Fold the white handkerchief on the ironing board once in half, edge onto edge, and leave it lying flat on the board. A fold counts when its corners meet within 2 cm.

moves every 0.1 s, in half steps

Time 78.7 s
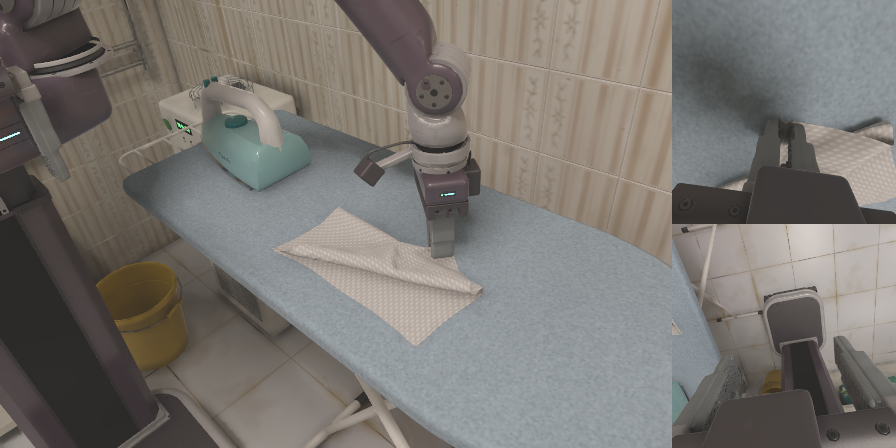C536 R424553346500600500427500432094e372451354 L523613389501600499503499400012e478506402

hold
L500506500502500501497
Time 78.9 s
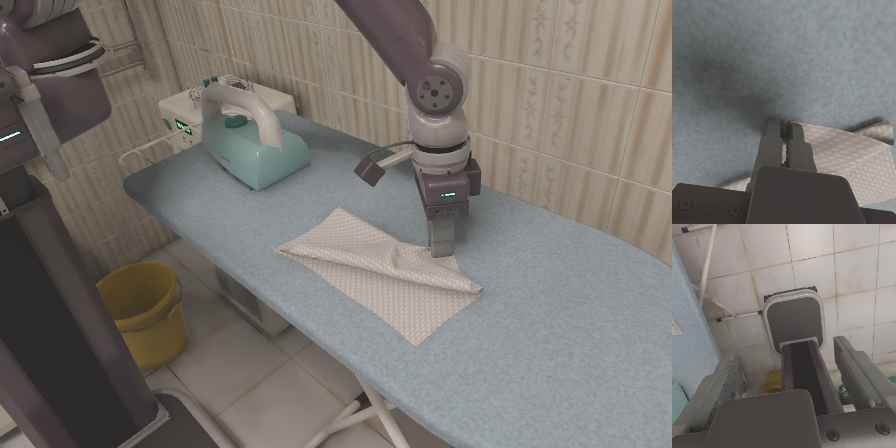C536 R424553346500600500427500432094e372451354 L523613389500600499503499400009e478506402

hold
L498508499500500500497
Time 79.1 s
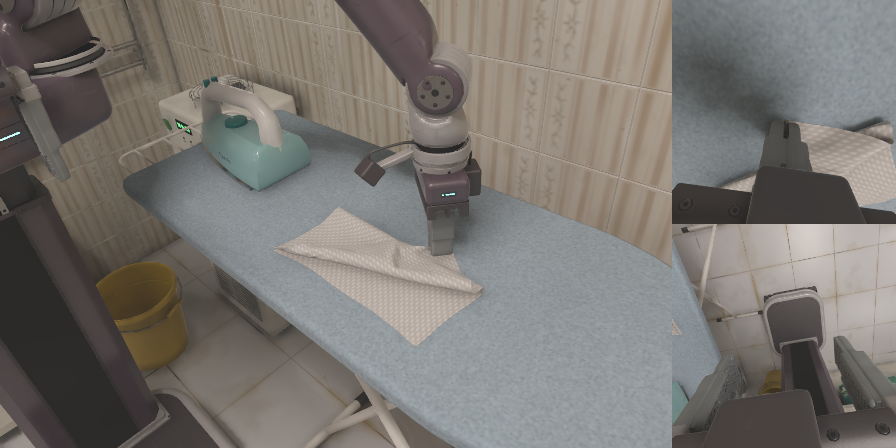C536 R424553346500600500427500432094e372451354 L523613389500600500503500400003e478506402

hold
L498506499502500501500
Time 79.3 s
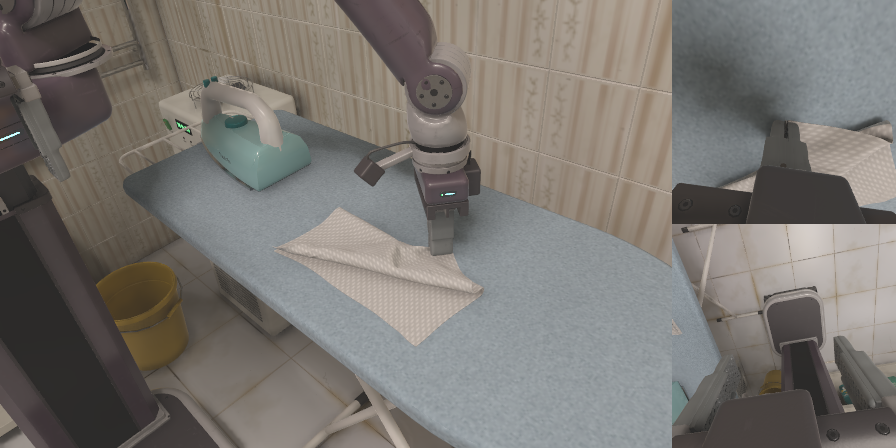C536 R424553346500600500427500432094e372451354 L523613389501600499503499400002e478506403

hold
hold
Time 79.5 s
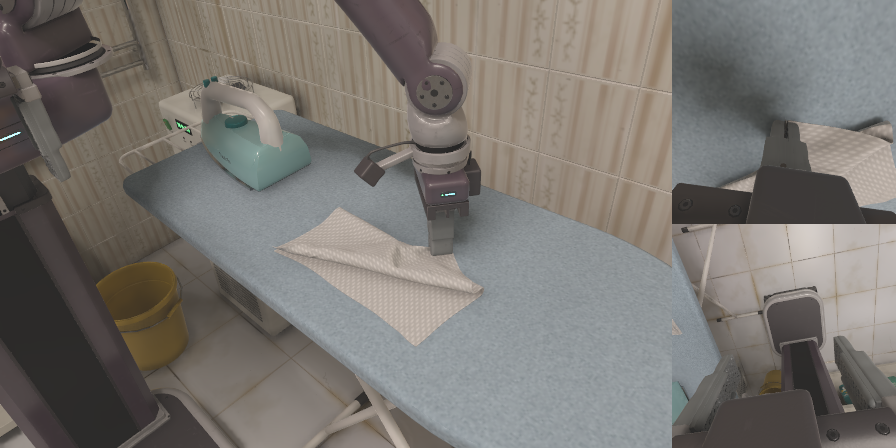C536 R424553346500600500427500432094e372451354 L523613389500600500503500400002e478506402

L498506499502500501508
hold
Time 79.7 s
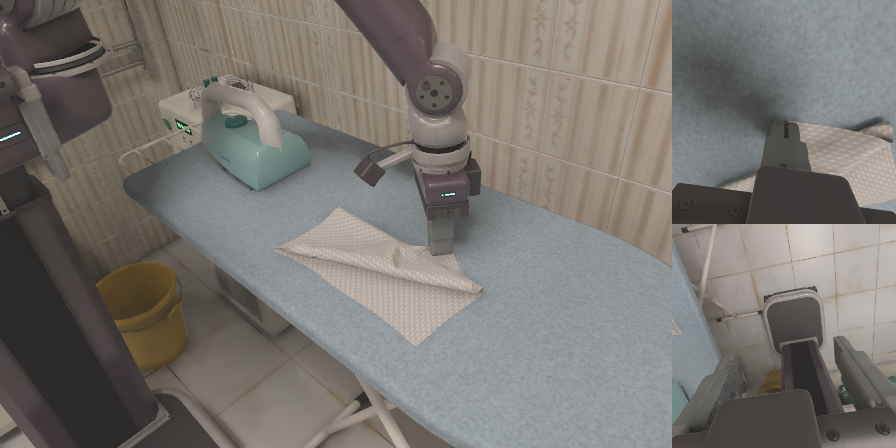C536 R424553346500600500427500432094e372451354 L523613389501600500503500400002e478506402

hold
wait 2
L497496496500504500500
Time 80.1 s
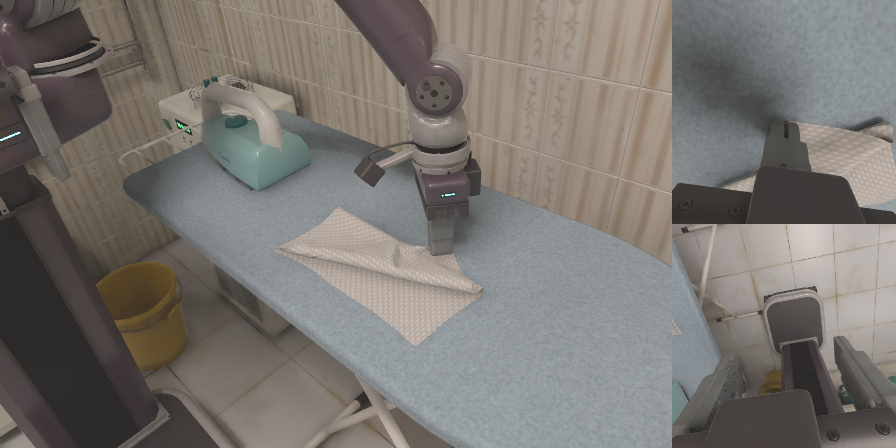C536 R424553346500600500427500432094e372451354 L523613389500600500503500400002e478506402

L495484491500508500500
L493464481501514503500
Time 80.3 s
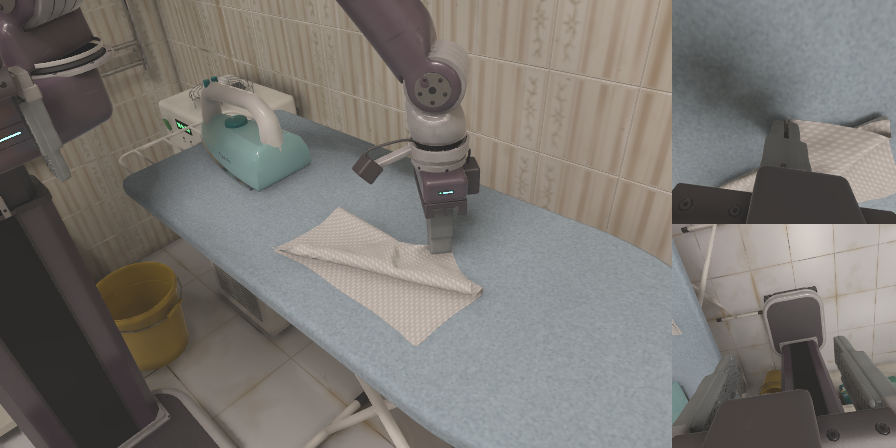C536 R424553346500600500427500432094e372451354 L523611388501600500500500400002e478504402

L490450473501520503500
L488446465500526500500
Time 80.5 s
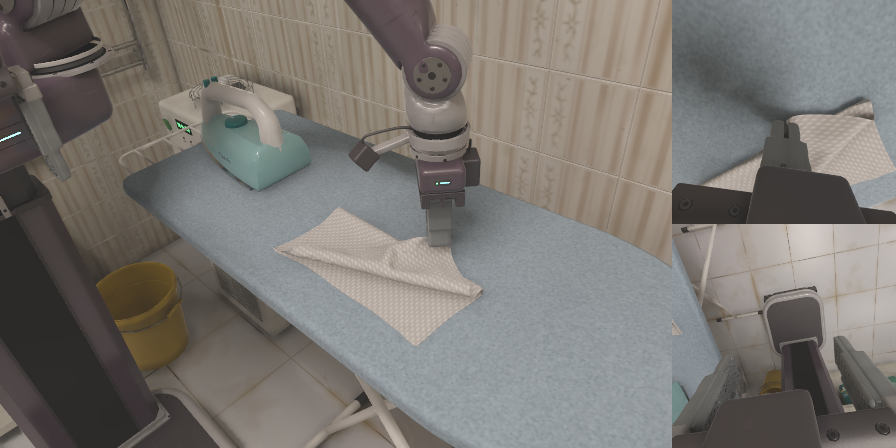C536 R424553346500600500427500432094e372451354 L522606386500600500493500400002e476500401

L485448462500530500500
L484460459502532501500
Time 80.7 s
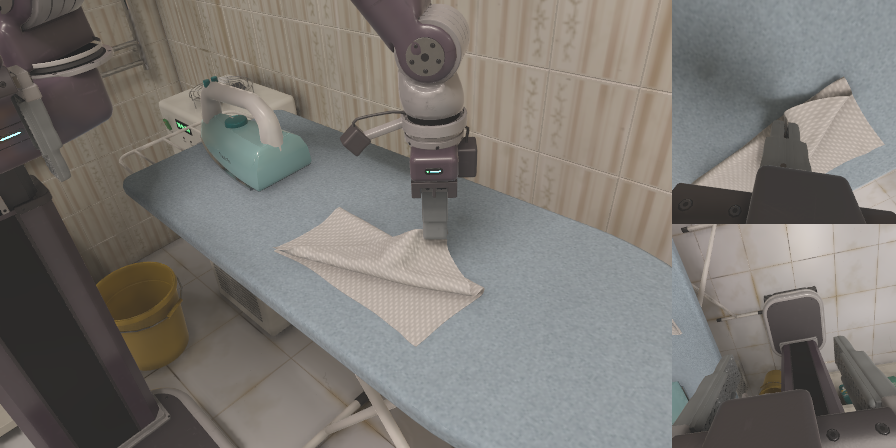C536 R424553346500600500427500432094e372451354 L521601383500600500484500401002e474495399

L485470457500532500500
L485480457499532502500
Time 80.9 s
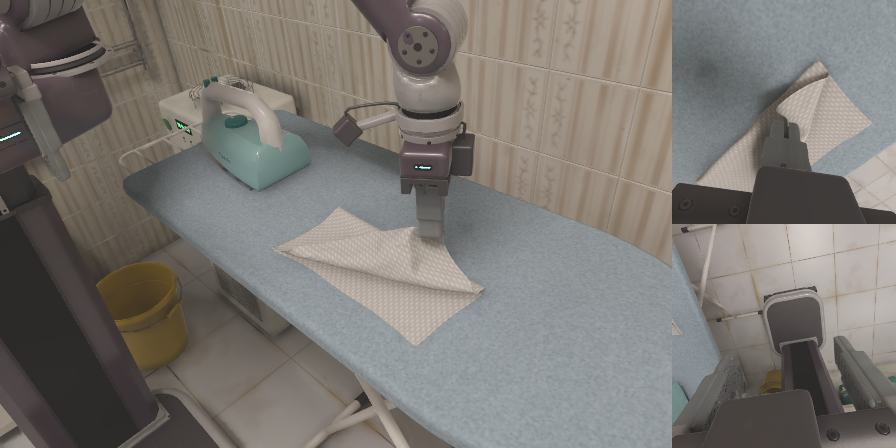C536 R424553346500600500427500432094e372451354 L518596377500600500469500405002e472493396

L484486459499534502500
L486494460500532500500
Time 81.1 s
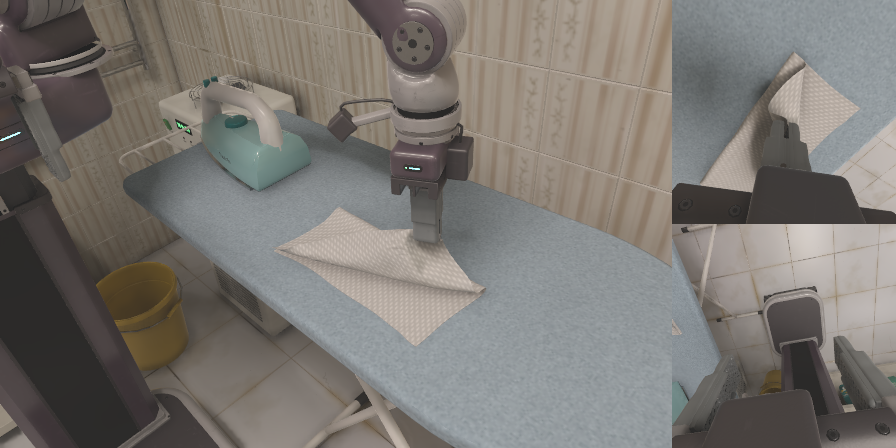C536 R424553346500600500427500432094e372451354 L517595374500600500460500408002e470492394

L487504463500532500500
L488514465500532500500
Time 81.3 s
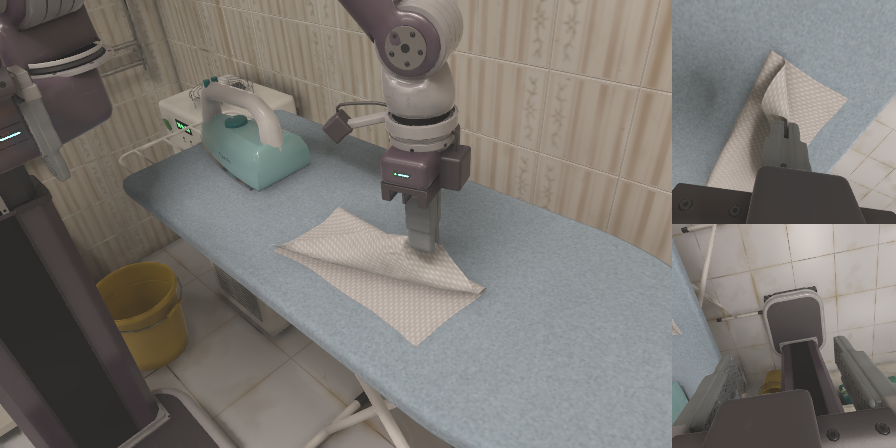C536 R424553346500600500427500432094e372451354 L515595369500600500446500416002e470492392

L488522465500532500500
L489528468500530500500
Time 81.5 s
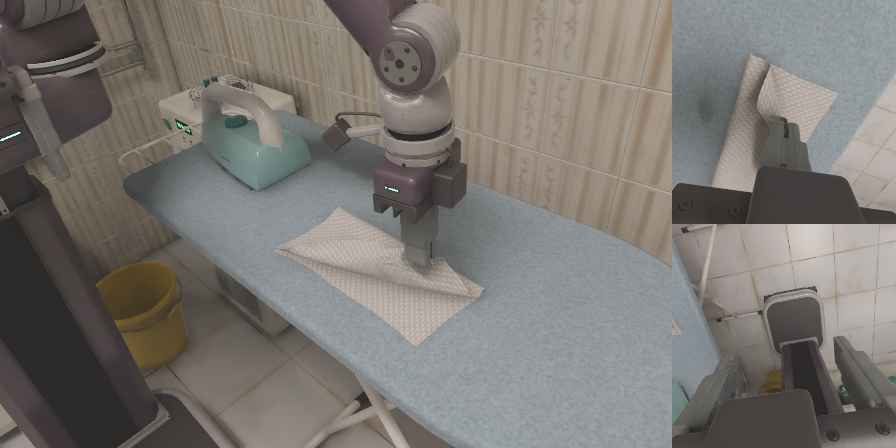C536 R424553346500600500427500432094e372451354 L514596366500600500439500421002e469494390

L490532471500526500500
L491530478500518500500
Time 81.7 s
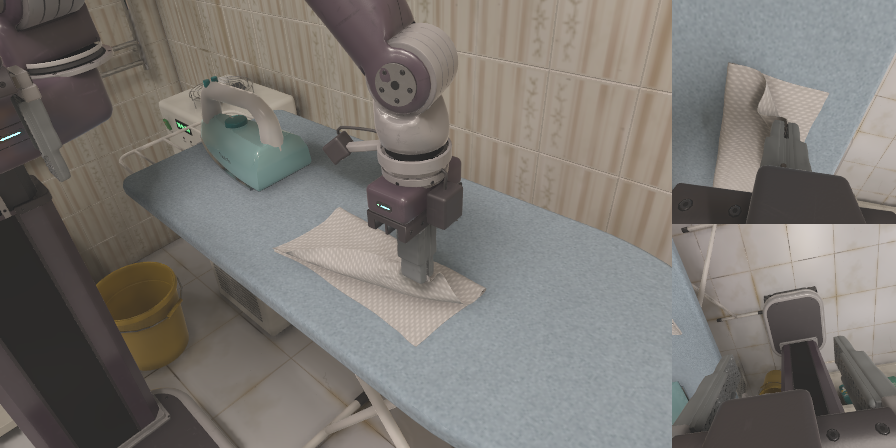C536 R424553346500600500427500432094e372451354 L513600363500600500429500430002e469497387

L494522484500512500500
L498510490
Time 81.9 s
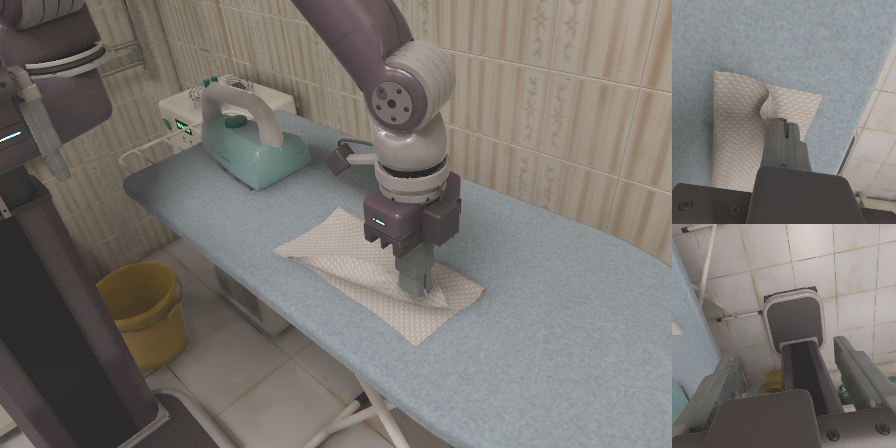C536 R424553346500600500427500432094e372451354 L512603361499600500425500433002e469499386

hold
hold
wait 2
